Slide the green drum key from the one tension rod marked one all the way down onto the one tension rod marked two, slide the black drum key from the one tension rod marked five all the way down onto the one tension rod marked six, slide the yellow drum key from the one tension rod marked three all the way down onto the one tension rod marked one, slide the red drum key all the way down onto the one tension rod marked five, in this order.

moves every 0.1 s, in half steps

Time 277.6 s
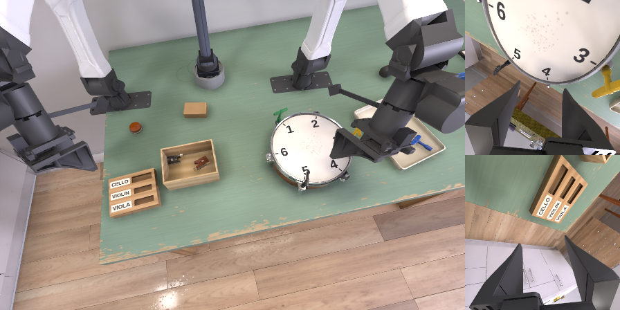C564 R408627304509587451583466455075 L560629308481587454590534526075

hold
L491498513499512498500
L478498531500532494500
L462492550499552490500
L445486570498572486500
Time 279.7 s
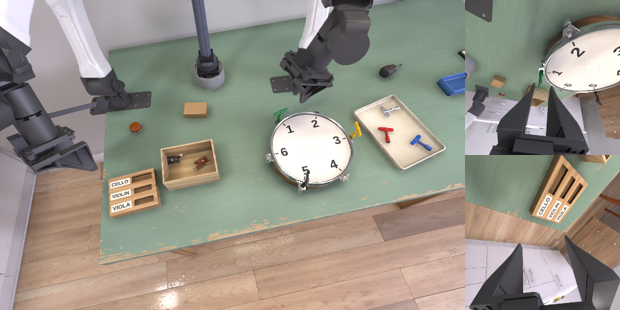C564 R408627304509587451583466455075 L535622346457587476539494408026

L494506508502506501500
L483508484496496501500
L470512459492488502494
L448524450492490502500
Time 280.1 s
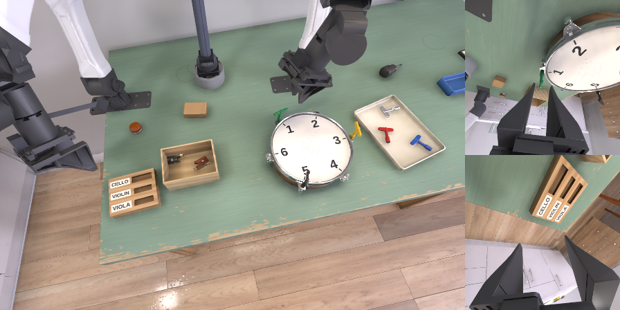C564 R408627304509587451583466455075 L534622345456587476538494408024

L435536448494494502500
L440548463500498500500
L454552478502498499500
L474544489504496499500
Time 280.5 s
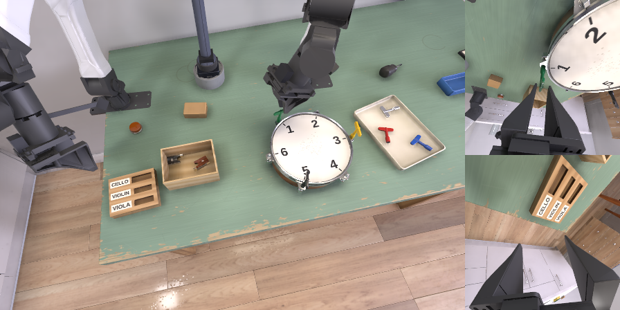C564 R408627304509587451583466455075 L525628341455587478536495407020

L486532494502496499500
L493520496
L495512495
hold
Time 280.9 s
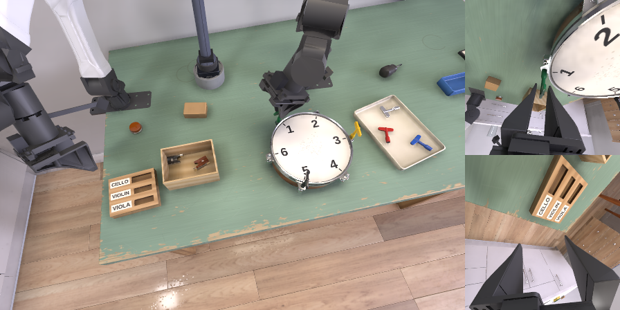C564 R408627304509587451583466455075 L523631340455587478537496407020

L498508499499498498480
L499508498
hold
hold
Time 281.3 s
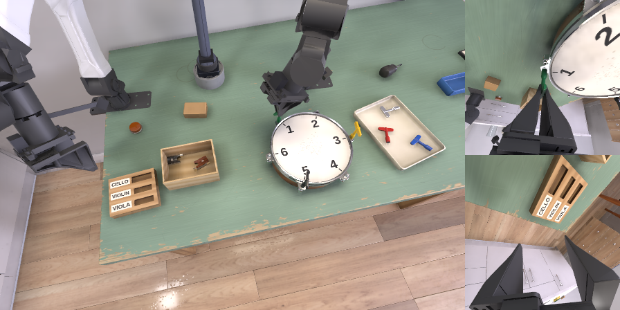C564 R408627304509587451583466455075 L523631340455587478538495407006

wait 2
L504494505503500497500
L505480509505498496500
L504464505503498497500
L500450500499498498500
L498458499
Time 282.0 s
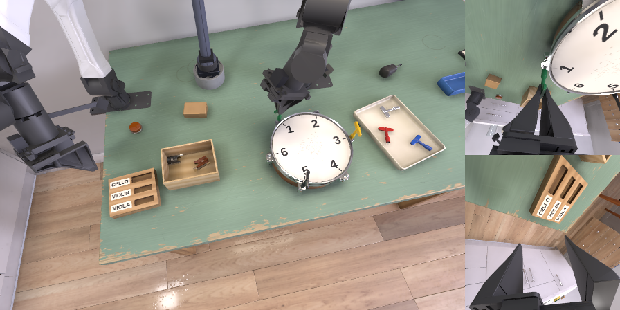C564 R408627304509587451583466455075 L523628340455587477538495408006

L498472501
hold
hold
L515496508509478495500
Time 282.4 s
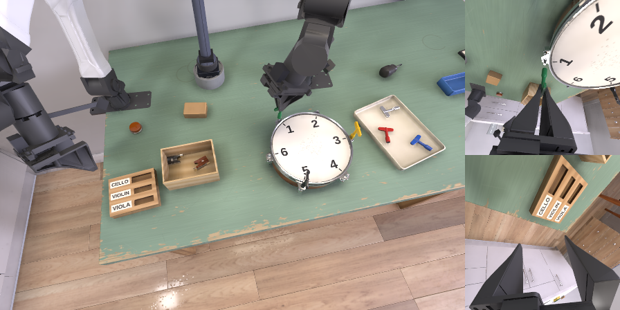C564 R408627304509587451583466455075 L523625340456587477538495408006

L526494511514456492500
L536490517520434490500
L543486519522420490500
L545484520522412490500
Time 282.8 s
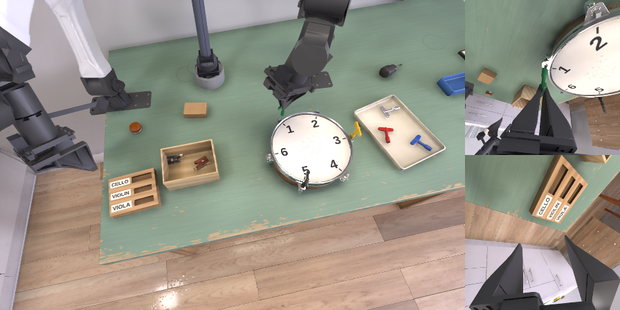C564 R408627304509587451583466455075 L526625342463590476555500417006

L548484522520404490500
L550484523520398488500
L548484524518396489500
L548482522514394490500
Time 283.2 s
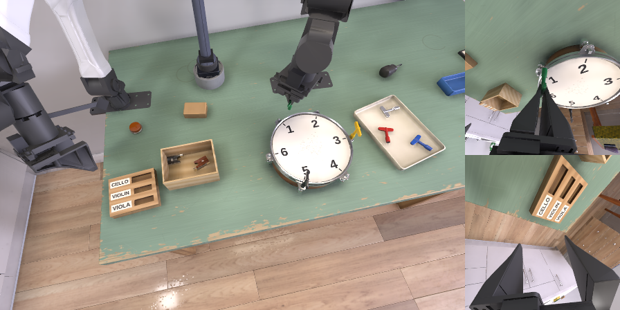C564 R408627304509587451583466455075 L532625345478594473584504445006

L545484518509392489500
L544486517507390488500
L541486513503390489500
L543486511499390488500
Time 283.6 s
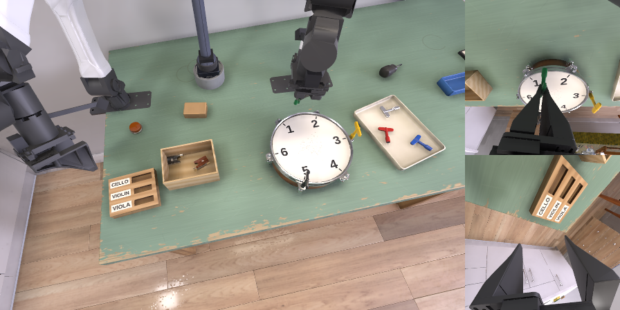C564 R408627304509587451583466455075 L537624347496596473599501488006

L545486506494390487500
L547488505490390486500
L549490503485390485500
L553496504483390484500
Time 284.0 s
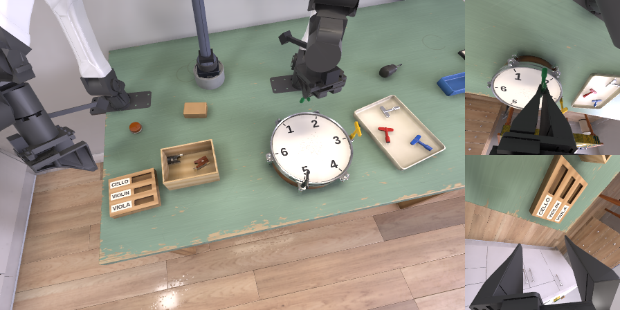C564 R408627304509587451583466455075 L542624348514596474594496534006

L555502505482392482500
L557504503480396481500
L556506499476400482500
L552510494475412484500
